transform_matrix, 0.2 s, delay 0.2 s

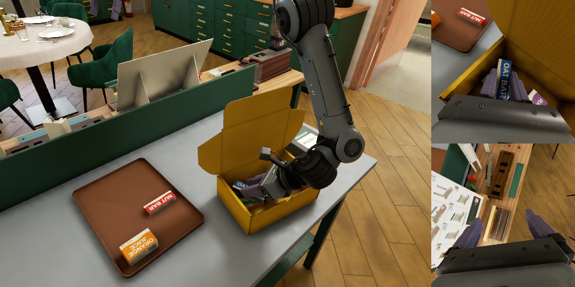R 571 -22 369, 20 46 -86, 95 -30 6, 94. L -37 535 69, 65 -28 -70, -39 -92 0, 30. Base. Camera -7 1041 628, 10 -77 -63, -99 -13 0
right matrix: 0.230 0.953 0.198 0.571 0.836 -0.298 0.461 -0.022 0.499 0.060 -0.865 0.369; gripper: 0.094
left matrix: 0.646 -0.394 0.654 -0.037 -0.279 -0.919 -0.278 0.535 0.711 -0.002 -0.704 0.069; gripper: 0.030
base: 0.000 0.000 0.000

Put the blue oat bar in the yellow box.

left matrix: 0.647 -0.393 0.654 -0.037 -0.279 -0.919 -0.277 0.534 0.710 -0.003 -0.704 0.063; gripper: 0.028
